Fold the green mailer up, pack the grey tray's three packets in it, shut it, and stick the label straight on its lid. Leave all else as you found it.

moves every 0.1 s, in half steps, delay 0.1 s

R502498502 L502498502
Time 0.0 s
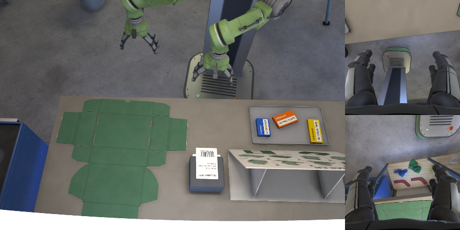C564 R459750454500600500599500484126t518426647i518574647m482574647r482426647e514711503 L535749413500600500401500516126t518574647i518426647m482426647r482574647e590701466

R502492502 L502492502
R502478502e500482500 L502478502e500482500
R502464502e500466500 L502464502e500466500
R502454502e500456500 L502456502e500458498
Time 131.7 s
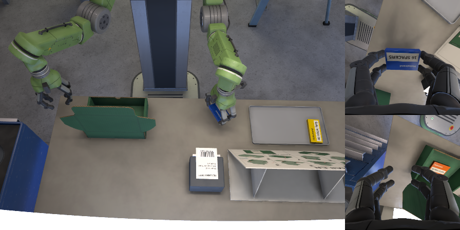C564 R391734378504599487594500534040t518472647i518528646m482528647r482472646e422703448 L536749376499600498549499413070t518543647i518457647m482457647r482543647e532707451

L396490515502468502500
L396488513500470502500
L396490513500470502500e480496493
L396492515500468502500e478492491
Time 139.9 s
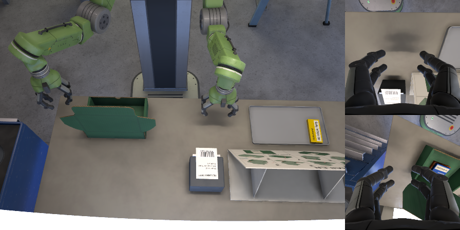C564 R391734378504599487594500534040t518472647i518528646m482528647r482472646e422703448 L540748376499600499600501496072t518544647i518456647m482456647r482543647e533709450

L602504489r500502500
L602506489t500502500i500496500m500496500
L600506491
L600504491
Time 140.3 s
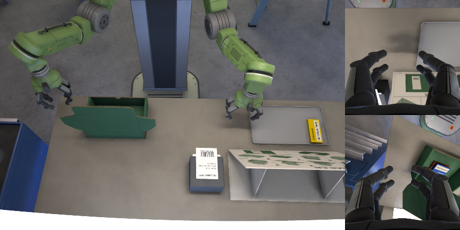C564 R391734378504599487594500534040t518472647i518528646m482528647r482472646e422703448 L563750373499600499600501495070t518543647i518458647m482458647r482543647e538708445

L602504489498500498500
L600506489t500498500i500503500m500503500r500497500
L600504491t500494499i500509499m500509499r500491499
L602504491500502498500t500496500i500504500m500504500r500496500
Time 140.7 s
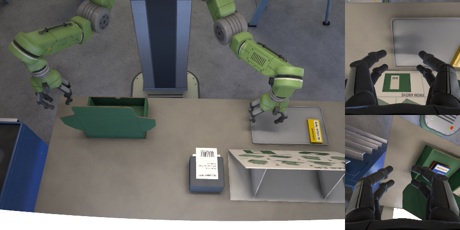C564 R391734378504599487594500534040t518472647i518528646m482528647r482472646e422703448 L585751370499600498600501495068t518542647i518458647m482458647r482542647e547706438

L600504489t500496500i500505500m500505500r500495500
L600504489
L600504489t501500500i500501500m500501500r500499500
L600504489t500501500i500498500m500498500r500502500
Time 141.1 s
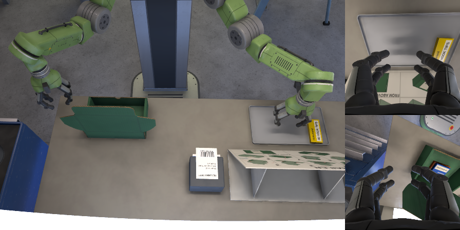C564 R392734378504599487594500534040t518472647i518528646m482528647r482472646e422703448 L607752368499600499600501494058t518537647i518464646m482464647r482536647e559702430

L600504489t500502500i500497500m500497500
L600504491
L600504489
L576500492498500498500r500501500
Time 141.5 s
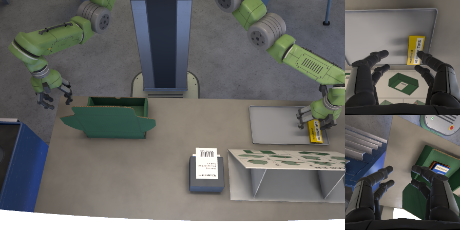C564 R392734378504599487594500534040t518472647i518528646m482528647r482472646e423703448 L629754365499600499600501494062t518539647i518462646m482462647r482538646e574693422

L534496495
hold
hold
hold
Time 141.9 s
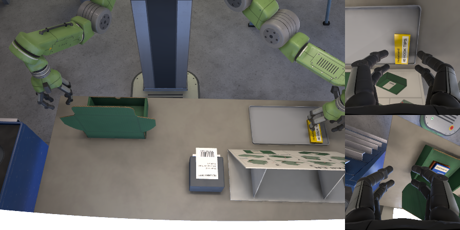C564 R392734378504599487594500534040t518472647i518528646m482528647r482472646e423703448 L637754364499600498600501494062t518539647i518461646m482461646r482539646e582685419

L498498502
hold
L496500502
hold
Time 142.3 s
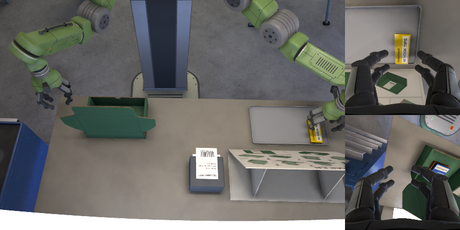C564 R392734378504599487594500534040t518472647i518528646m482528647r482472646e423703448 L637754364500600498600500494062t518539647i518461646m482461646r482539646e581685419

hold
hold
L498524504t500498500i500502500m500502500r500498500
L496552506t500495499i500508499m500508499r500492499
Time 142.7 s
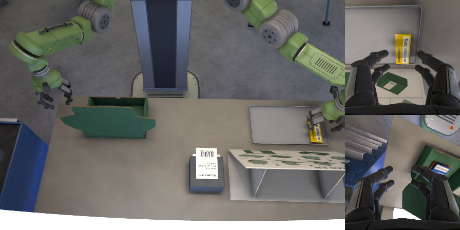C564 R392734378504599487594500534040t518472647i518528646m482528647r482472646e423703448 L636755364500600498600500494062t518539647i518461646m482461646r482539646e581686419

L496556506t500499500i500502500m500502500r500498500
L498544504t500495499i500507499m500507499r500493499
L498536504t500501501i500498501m500498501r500502501
L498526504
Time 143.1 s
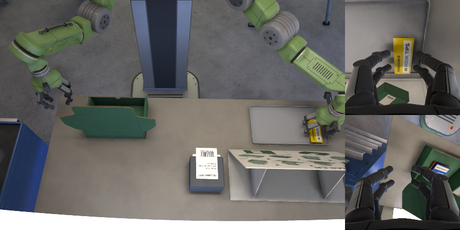C564 R392734378504599487594500534040t518472647i518528646m482528647r482472646e423703448 L636767365499600499600500494052t518535646i518467646m482467646r482533646e582687418

L498512502
Li500498500m500498500r500502500
hold
Lt500497500i500503500m500503500r500497500
L498500502t500491500i500509500m500509500r500491500
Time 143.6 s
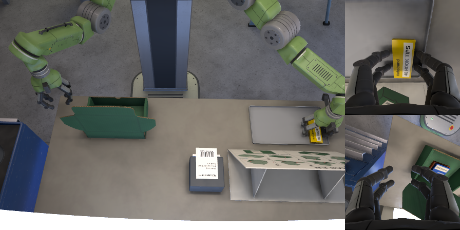C564 R392734378504599487594500534040t518472647i518528646m482528647r482472646e423703448 L636769365500600498600500494057t519537647i518465647m482464647r482536647e583686418

Lt500494500i500504500m500505500r500495500
Lt500495499i500508499m500507499r500493499
Lt500491498i500514497m500513497r500487497
Lt500489497i500517496m500516496r500484496
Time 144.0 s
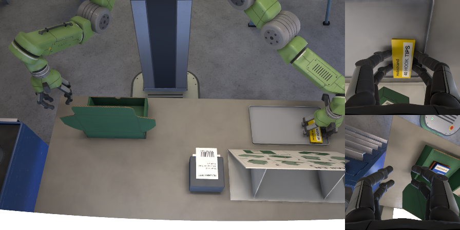C564 R392734378504599487594500534040t518472647i518528646m482528647r482472646e423703448 L636769365500600498600500494045t519530647i518469646m482470647r482530647e583686418

hold
Li500513497
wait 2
L498470502
L498440502
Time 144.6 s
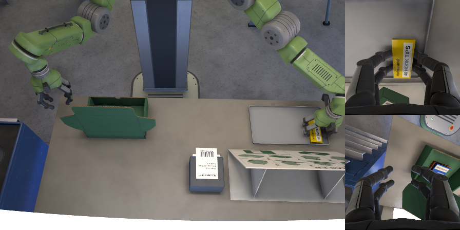C564 R392734378504599487594500534040t518472647i518528646m482528647r482472646e423703448 L636769365500600498600500494040t519528646i518473646m482472646r482528646e583686418

L498424502
L490428504
L452452508
L412480511
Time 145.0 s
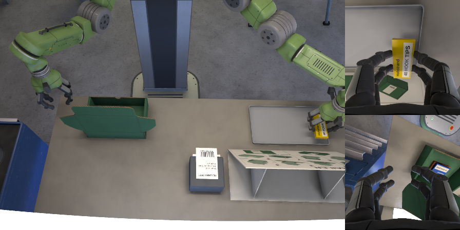C564 R392734378504599487594500534040t518472647i518528646m482528647r482472646e423703448 L635756365500600498600500494040t519528646i518473646m482472646r482528646e580688420

L392492514
L388492514
L388492514
L390492514
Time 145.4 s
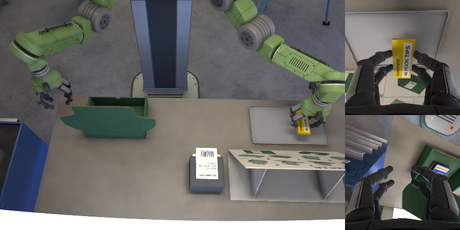C564 R392734378504599487594500534040t518472647i518528646m482528647r482472646e423703448 L615753367501600498600499494040t518528646i518473646m482472646r482528646e565699427

L392494514
L392494514
L392494514502498502500
L392494514
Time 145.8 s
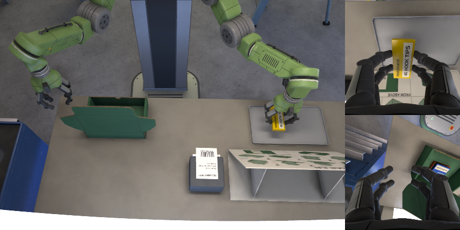C564 R392734378504599487594500534040t518472647i518528646m482528647r482472646e423703448 L591751370501600498600499494040t519528646i518473646m482472646r482528646e551706435

L392494514
L390494514
L392494514
L392494514
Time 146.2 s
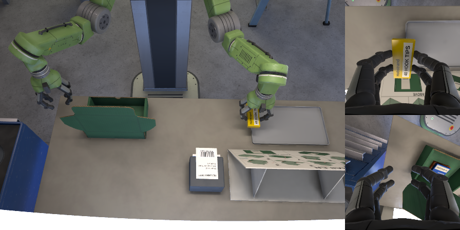C564 R391734378504599487594500534040t518472647i518528646m482528647r482472646e423703448 L568750373501600498600499495040t518528646i518473646m482472646r482528646e541709443

L392494514500498502500
L392494514
L394494513e477496519
L394494513
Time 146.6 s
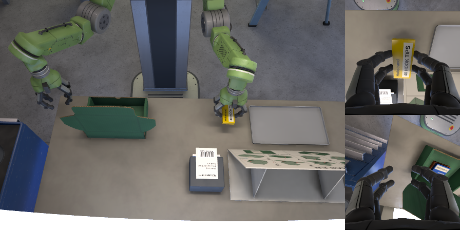C564 R391734378504599487594500534040t518472647i518528646m482528647r482472646e422703448 L544748376500600498600499496040t519528646i518473646m482472646r482528646e534710449

L392494514
L392494514
L394492513
L394492513
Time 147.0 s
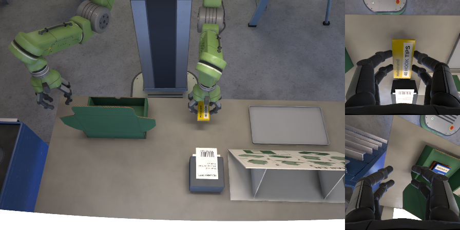C564 R391734378504599487594500534040t518472647i518528646m482528647r482472646e423702448 L521747378501600498600499496040t519528646i518473646m482472646r482528646e529710452

L394494513500498502500
L394494515
L395494517
L395498519
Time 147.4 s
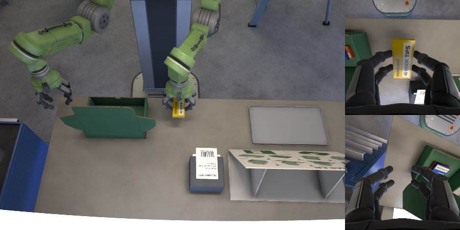C564 R391734378504599487594500534040t518472647i518528646m482528647r482472646e423702448 L498745381501600498600499497040t518528646i518473646m482472646r482528646e524710449

L397500519
L396498515
L396500507
L398502495500498502500
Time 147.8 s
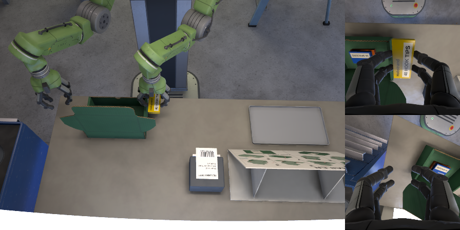C564 R391734378504599487594500534040t518472647i518528646m482528647r482472646e423702448 L475745385501600498600499497040t519528646i518473646m482472646r482528646e516710445

L399502481
L399502471
L401504467
L409502467
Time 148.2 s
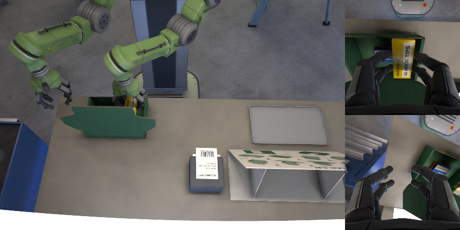C564 R391734378504599487594500534040t518472647i518528646m482528647r482472646e423702448 L452746382501600499600499498040t518528646i518473646m482472646r482528646e502708436

L443500480498500502500
hold
L502498500
hold
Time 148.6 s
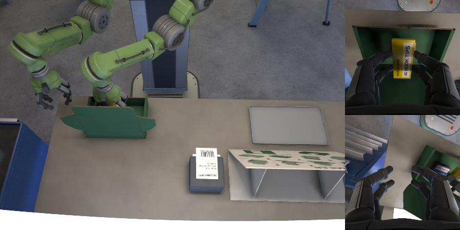C564 R391734378504599487594500534040t518472647i518528646m482528647r482472646e423702448 L439747377501600499600499498040t518528646i518473646m482472646r482528646e493703430

L504504500
L502530498
L500556496
L500558496
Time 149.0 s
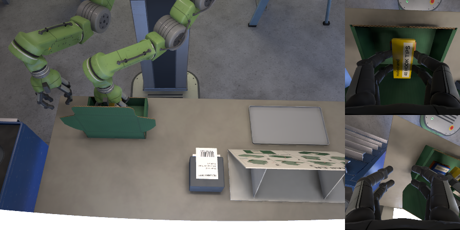C564 R391734378504599487594500534040t518472647i518528646m482528647r482472646e423702448 L439750377500600498600500498040t518528646i518473646m482472646r482528646e493704430

L502546498
L504534500
L502524502
L502512502
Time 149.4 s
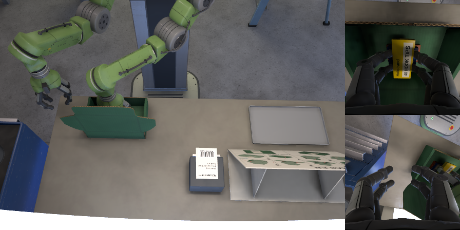C564 R391734378504599487594500534040t518472647i518528646m482528647r482472646e423702448 L439761376501600499600499498040t518528646i518473646m482472646r482528646e494706431

Lt500493499i500510498m500510498r500489498
Lt500498499i500503499m500503499r500496499
L502500502t500501500i500499500m500499500r500501500
Lt500501500i500499500m500499500r500501500
Lt500502500i500498500m500498500r500502500
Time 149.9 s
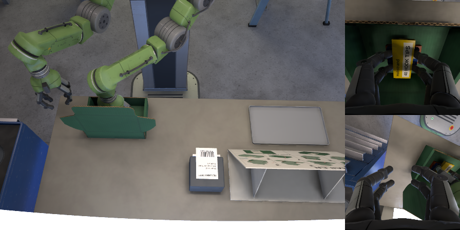C564 R391734378504599487594500534040t518472647i518528646m482528647r482472646e423702448 L439762376500600498600500498043t519530646i518472646m482471646r482529646e494706431

Lt500502500i500497500m500498500r500502500
Lt500505500i500494500m500494500r500505500
Lt500506500i500493501m500493500r500506500
Lt500506500i500493501m500493500r500506500
Lt500502500i500494501m500495500r500505500
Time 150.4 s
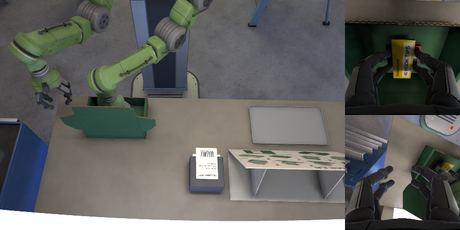C564 R391734378504599487594500534040t518472647i518528646m482528647r482472646e423702448 L439762376500600498600500498052t518535646i518467646m482466646r482534646e494706431

Lt500499500i500494501m500499500r500502500
Li500494501m500501500r500499500
hold
hold
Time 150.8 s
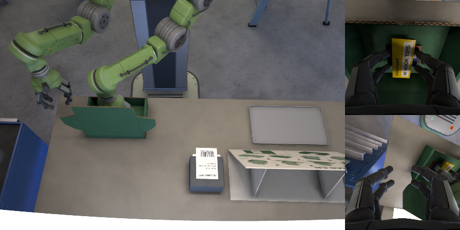C564 R391734378504599487594500534040t518472647i518528646m482528647r482472646e423702448 L439762376500600498600500498056t518536646i518464646m482463646r482537646e494706431

Lm500501500
Li500498501
Li500502500
L502484502i500504500
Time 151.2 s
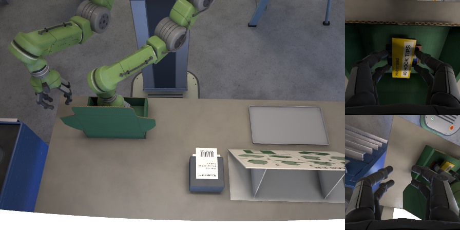C564 R391734378504599487594500534040t518472647i518528646m482528647r482472646e423702448 L439762376500600498600500498059t519536646i518461647m482464646r482536646e494706431

L502456502
L502432502
L502426502
L517432515
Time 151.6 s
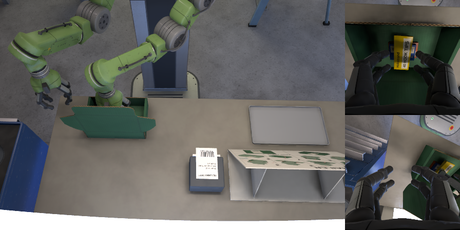C564 R391734378504599487594500534040t518472647i518528646m482528647r482472646e423702448 L439752376500600498600500498056t519536646i518464647m482464646r482535646e494705430

L543444537
L564456548
L572460548500502500500
L577466536500506500500
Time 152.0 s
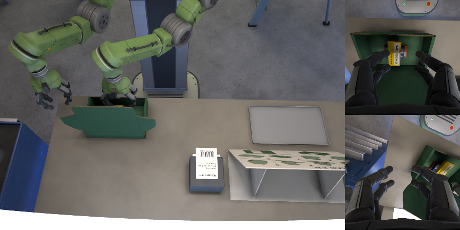C564 R391734378505599487594500534040t518472647i518528646m482528647r482472646e423702448 L448741383499600497600501498055t519535646i518464647m482464646r482535646e499706435

L583476519500512498500
L588486505498518498500
L594492491496524500500
L598494485496526500500i500502499m500501500r500499500
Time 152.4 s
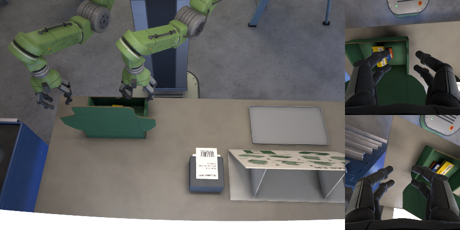C564 R391734378505599487594500534040t518472647i518528646m482528647r482472646e423702448 L466736386498600496599501487055t519535646i518464647m482464646r482535646e511704443

L597496483496526500500t500496500i500508499m500507500r500493500
L597496483496526500500t500498500i500502500m500502500r500498500
L598496485496526500500t500498500i500503500m500503500r500497500
L598496485494526500500t500493499i500508498m500508498r500492498
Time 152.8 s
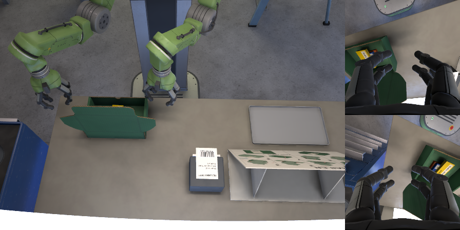C564 R391734378505599487594500534040t518472647i518528646m482528647r482472646e422702448 L487735382495600493595502468049t519533646i518469646m482468646r482532646e521705448

L596496485494524500500t500499500i500501500m500501500r500499500
L596496485494524500500t500496499i500506499m500506499r500494499
L595496483494526500500t500502501i500496501m500497501r500503501
L595496483496526500500t500500501i500500501m500501500r500500501
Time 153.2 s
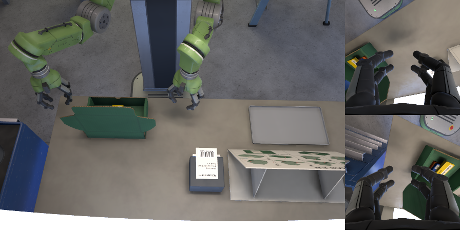C564 R391734378505599487594500534040t518472647i518528646m482528647r482472646e423702448 L508734378492599490587502450041t518529646i518473646m482472646r482528646e527705452

L596496485496524500500t500496500i500505500m500505500r500495500
L596494485494524500500t500499500i500501500m500501500r500499500
L594494485494526500500t500495499i500507499m500506499r500493499
L574496490496520500500t500501500i500497500m500498500r500502500
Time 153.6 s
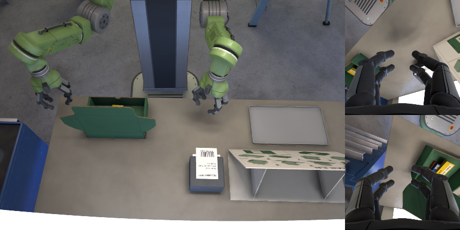C564 R391734378504599487594500534040t518472647i518528646m482528647r482472646e423702448 L529733374488599488575501434038t519528646i518475646m482474646r482526646e532703452

L536498495m500498501
L508498500498502498500m500496501r500504501
L498498502
hold
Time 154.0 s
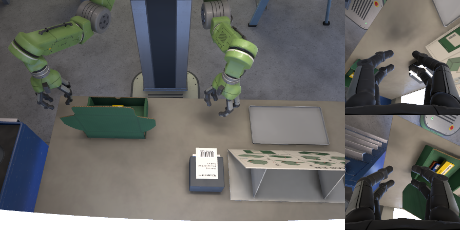C564 R391734378504599487594500534040t518472647i518528646m482528647r482472646e423702448 L536732372488598487571500429040t518528646i518473646m482473646r482527646e534701450

B499497500
B496487499
B491474498
B486461498
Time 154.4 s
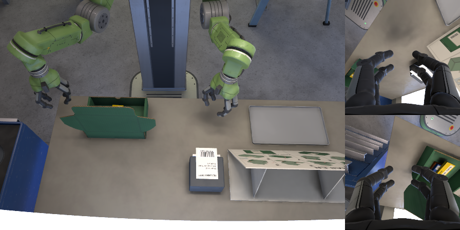C564 R389734379504599487594501534040t518472647i518528646m482528647r482472646e420702449 L533733373487598488571500429041t519528646i518472646m482472646r482528647e531701451

B483452497
B482448496
B481448496
B483453497
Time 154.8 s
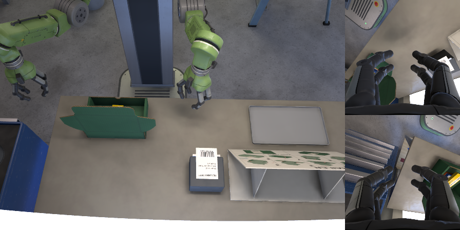C564 R365734388505599487594500533040t518472647i518528646m482528647r482472646e400702456 L509732381488598487570499428041t518528646i518472646m482472646r482528647e512701458

B486462498
B491473498
B495486499
hold
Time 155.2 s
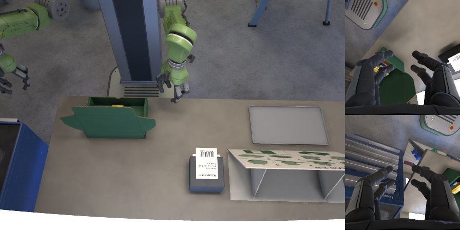C564 R349734394505599487595500532040t518472647i518528646m482528647r482472646e383702463 L493732386488598487569499428041t518528646i518472646m482472646r482528647e494701463

L506502500
hold
hold
hold
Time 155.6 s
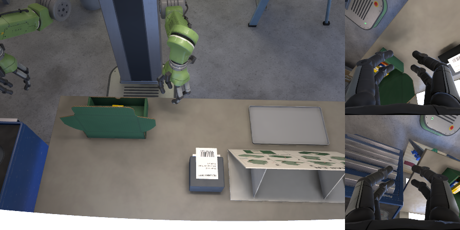C564 R351734393504599487595501533040t518472647i518528646m482528647r482472646e382702463 L495733385487598488570500428041t518528646i518472646m482472646r482528647e493701463

hold
hold
hold
hold
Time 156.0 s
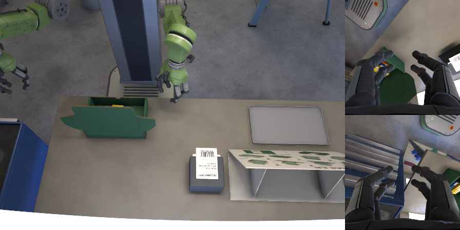C564 R349734394504599487595500532040t518472647i518528646m482528647r482472646e382702463 L493732386488598488569500428041t518528646i518472646m482472646r482528647e493701464

R524494493500486502500t500501500i500499500m500499500 L501496482500514498500r500499499
R544492487500472502500r500501500e510486496 L497492466502528498500t500497499i500505499m500506499r500494498e501494478
R549492482502466500500 L495490458502532496500t500499500i500500501m500501500r500499500
R549492482502464500500 L497490456504532496500t500497500i500504500m500504500r500496500
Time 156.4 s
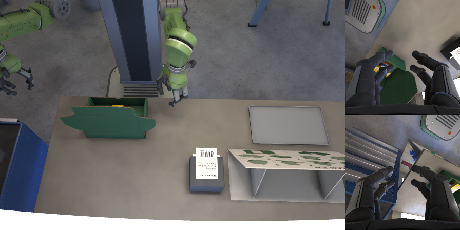C564 R355733391505599488589501545038t518473647i518527646m482527646r482473646e383701463 L493732381487599490559499419038t518527646i518474646m482474646r482525646e493700459

R549492482502466502500 L497490456502532496500t500500501i500499501m500498501r500502501
R549492482500466502500 L497490458500532496500
R549490482500466500500 L495490460500532496500m500498500
R549492482502466500500 L495490460502532496500
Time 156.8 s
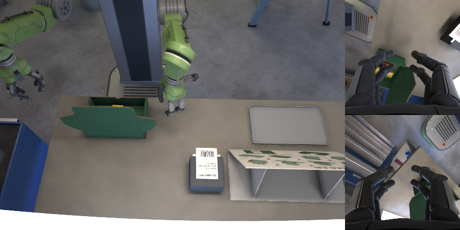C564 R366732387506599491574501567038t518473647i518527646m482527646r482473646e385699461 L492730371489599495538500407037t519527647i518474647m482473647r482526646e494694448

R545492481502466500500 L497490460502532496500
R543490475500466500500 L497490458500532496500
R539492467500466502500 L493492460500530498500
R535492461502466502500 L489490464500528498500
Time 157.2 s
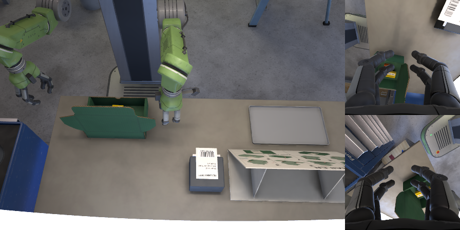C564 R376730382508600494555501584038t518473647i518527646m482527646r482473646e386697456 L491728361491600500514501401038t519527647i518474647m482473646r482526647e493688437

R531492457502466500500 L479492475500520498500
R526490453500466500500 L466496487500510498500
R522492451500466500500 L454498496
R522490451500466502500 L448500502
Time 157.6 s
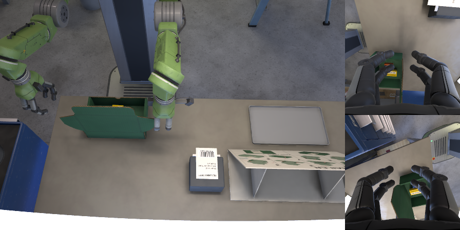C564 R382729371508600498531499595038t518473647i518527646m482527646r482473646e387694446 L485727356492600502501502400038t519527647i518474647m482473646r482526647e491684431

R522490451500468502500 L446498502
R526492453500470500500 L450498502
R535494465498476500500 L470498501
R543494479498484500500 L490500502
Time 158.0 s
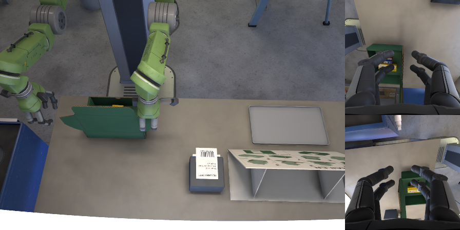C564 R388728360507600501508498600038t518473647i518527646m482527646r482473646e388691434 L474728356493600501502501400038t519527647i518474647m482473646r482526647e486685430

R552496492
R556498500
R556498502
R552498502
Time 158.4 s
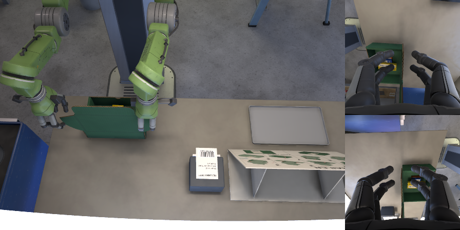C564 R399727358507600501503499600038t518473647i518527646m482527646r482473646e393690431 L474728356493600501502501400038t519527647i518474647m482473646r482526647e486685430

R532500501
R510500502500500500500
R500498502
Rt500503500i500497500m500497500r500502500 Lt500497500i500503500m500503500r500497500
